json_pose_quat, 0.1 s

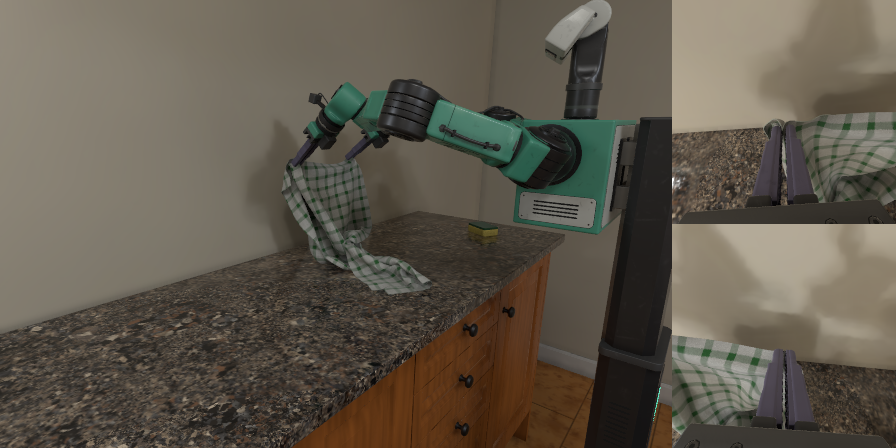R 668 11 300, 80 0 -60, 1 -100 1, 2. L 665 234 298, 75 1 -67, 2 -100 0, 4. Camera -171 1015 405, 65 -72 -24, -75 -67 0
{"right": {"position": [0.668, 0.011, 0.300], "rotation": [0.001, 0.893, 0.007, 0.450], "gripper": 0.002}, "left": {"position": [0.665, 0.234, 0.298], "rotation": [0.001, -0.913, -0.008, -0.408], "gripper": 0.004}}

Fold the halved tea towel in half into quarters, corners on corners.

{"right": {"position": [0.671, 0.017, 0.306], "rotation": [-0.001, 0.888, 0.002, 0.460]}, "left": {"position": [0.670, 0.242, 0.305], "rotation": [-0.001, -0.907, 0.000, -0.422], "gripper": 0.005}}
